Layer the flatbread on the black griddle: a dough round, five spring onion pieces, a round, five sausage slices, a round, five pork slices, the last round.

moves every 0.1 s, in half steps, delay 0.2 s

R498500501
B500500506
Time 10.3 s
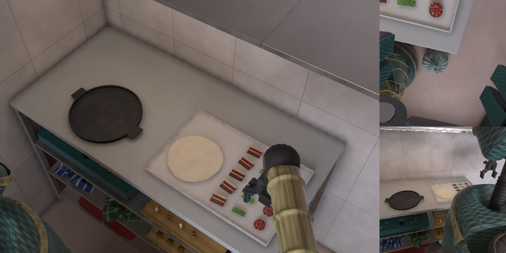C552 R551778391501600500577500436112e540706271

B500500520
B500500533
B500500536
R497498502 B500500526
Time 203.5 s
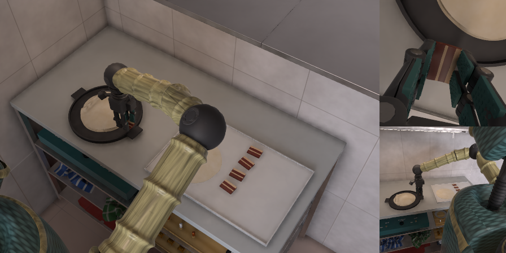C552 R435818506500600500551500586031e502718415

R421504578e413532557
R426510574503502500500e413536551
R439522562e427542543
R457532546502502499500
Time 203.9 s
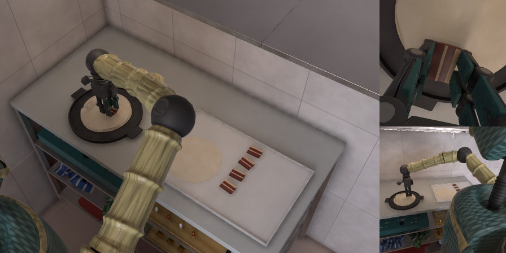C552 R418819523500600499553501585031e483724429

R478534524
R493528508503502500500
R503516500
hold
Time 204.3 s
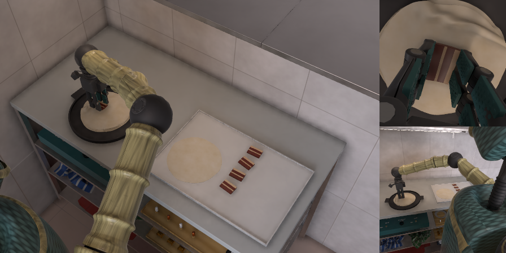C552 R407825533500600499554501584031e470732436

hold
hold
hold
hold
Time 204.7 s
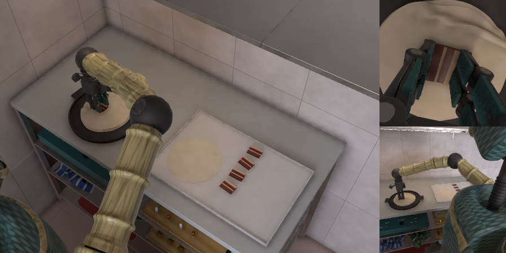C552 R408827533500600500554500584031e471733436

R502498499
hold
R503500500
hold
R500500500
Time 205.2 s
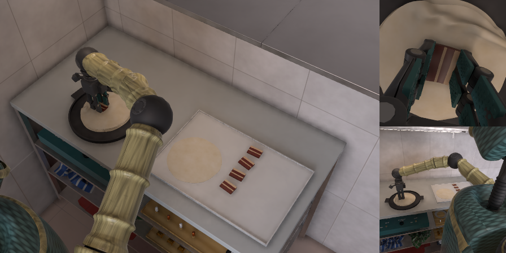C552 R408827533500600500554500584031e471733436

R499498498500500500510
hold
hold
hold
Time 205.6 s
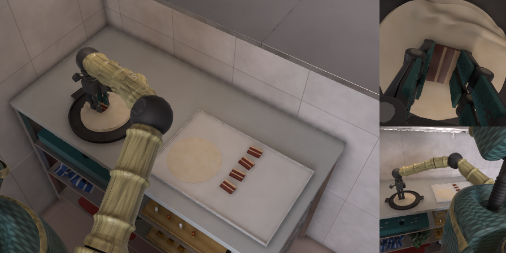C552 R408827533500600500554500584036e471733436

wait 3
R500500500
hold
hold
R502480496
R511462489
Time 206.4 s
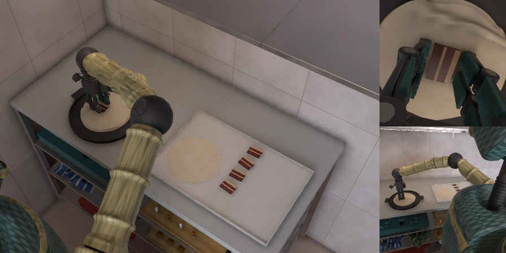C552 R408827533500600500554500584041e471733436

R540458470500502500500e546466475
R567470449500504500506e575464460
R585484437e588462450
R588494435500502500500e588470447
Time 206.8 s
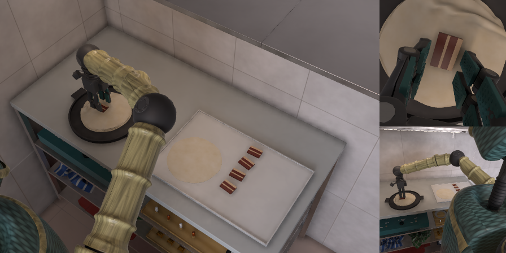C552 R412821530500600500555500583041e476728433

R587498433497502500500e586476444
R589500432497504500500e582478442
R590498433e578476437
R589500432498502501500e576478434
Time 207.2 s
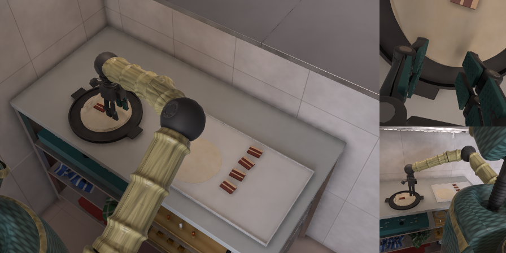C552 R430819516500600501557499582047e495721422

R589502432498502501500e574484433
R587500433499504498500e570486431
R587500433e568492430
R587500433497502500500e565492427
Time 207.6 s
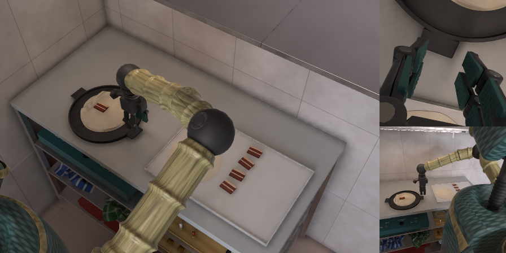C552 R450818501500600501558499581047e512716407

R588498435498504501500e562490422
R588500435e559494422
R587500433e555496420
R587500433499502498500e552500420
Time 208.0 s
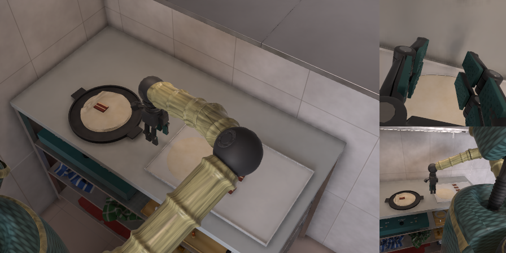C552 R469818487500600501561499580047e526714391

R588500435499504498500e549502417
R588500435e547504416
R587500433497504500500e543506414
R586498434e539504412
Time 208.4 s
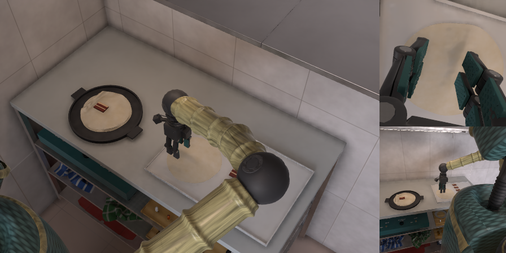C552 R489819472500600501562499578047e538713372

R587500436500502500500e536508412
R587500436500504500500e533512412
R584504435e528516415
R579510439499502498500e524518423
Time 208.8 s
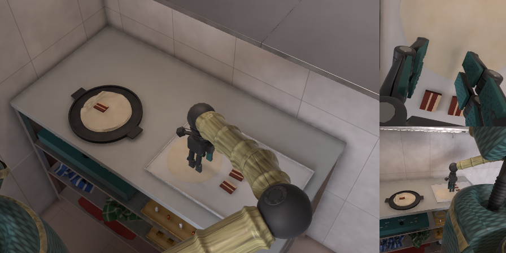C552 R508819458500600501564500577047e547715352

R565520450499502498500e519520443
R546530465497504500500e515520461
R525532483
R509528495
